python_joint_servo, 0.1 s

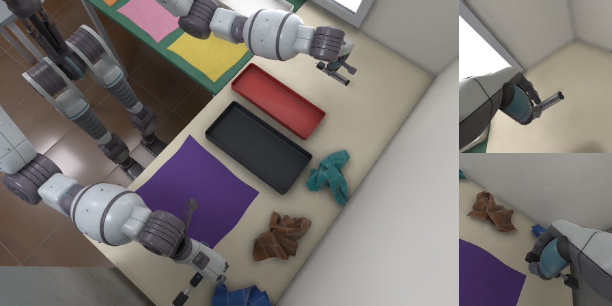R joints 29 15 -17 93 10 -75 19, 732 -181 75, 0 0 -100, 100 -1 0, 18, tips 22 38 153, 30 76 154, 6 77 154. L joints 29 21 7 85 -19 -100 71, 647 581 97, 1 0 -100, 0 -100 0, 6, tips 22 -44 152, 30 -71 154, 6 -70 154. Torso joints 568. Base. Camera 784 -165 1047, -22 27 -94, 78 63 0
right.servo_j([0.499, 0.265, -0.301, 1.628, 0.171, -1.302, 0.327])
right.gripper.move(0.018)
right.move_thumb(0.022, 0.038, 0.153)
right.move_index(0.030, 0.076, 0.154)
right.move_middle(0.006, 0.077, 0.154)
left.servo_j([0.504, 0.370, 0.123, 1.484, -0.338, -1.747, 1.245])
left.gripper.move(0.006)
left.move_thumb(0.022, -0.044, 0.152)
left.move_index(0.030, -0.071, 0.154)
left.move_middle(0.006, -0.070, 0.154)
torso.move(0.568)
base.move(0.000, 0.000, 0.000)

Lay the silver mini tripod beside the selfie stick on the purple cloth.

right.servo_j([0.496, 0.272, -0.298, 1.645, 0.176, -1.319, 0.325])
right.gripper.move(0.003)
right.move_thumb(0.024, 0.061, 0.145)
right.move_index(0.029, 0.060, 0.148)
right.move_middle(0.006, 0.068, 0.151)
left.servo_j([0.505, 0.368, 0.122, 1.500, -0.339, -1.768, 1.238])
left.gripper.move(0.000)
left.move_thumb(0.023, -0.056, 0.149)
left.move_index(0.029, -0.063, 0.152)
left.move_middle(0.006, -0.065, 0.152)
